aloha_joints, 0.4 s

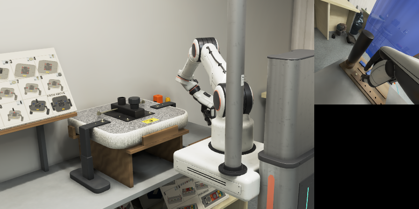R joints 32 61 62 -64 99 111, 526 -458 102, -2 -9 -100, -94 -35 5, 5, tips 22 48 176, 22 86 178, 9 62 105, -14 57 94, -30 55 84. Torso joints 542. Base. Camera -692 1026 748, 72 -64 -27, -67 -74 -3
[0.559, 1.071, 1.082, -1.115, 1.728, 1.934, 0.04, 0.022, 0.048, 0.176, 0.022, 0.086, 0.178, 0.009, 0.062, 0.105, -0.014, 0.057, 0.094, -0.030, 0.055, 0.084, 0.542, 0.000, 0.000, 0.000]

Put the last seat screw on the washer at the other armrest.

[0.593, 1.203, 0.880, -1.133, 1.857, 1.923, 0.04, 0.022, 0.048, 0.176, 0.022, 0.086, 0.178, 0.009, 0.062, 0.105, -0.014, 0.057, 0.094, -0.030, 0.055, 0.084, 0.542, 0.000, 0.000, 0.000]
